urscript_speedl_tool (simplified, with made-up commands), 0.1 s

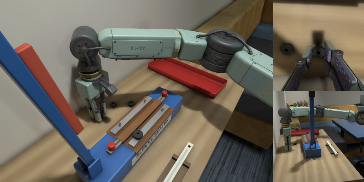R -133 436 426, 0 100 0, -58 0 -81, 24. Base. Camera 461, -1 63 77, 100 2 0

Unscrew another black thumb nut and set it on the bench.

speedl(in_tool([-0.002, 0.002, 0.005, 0.01, -0.01, 0.07]), a=5)
rq_move(221)
set_base([0.000, 0.000, 0.00])
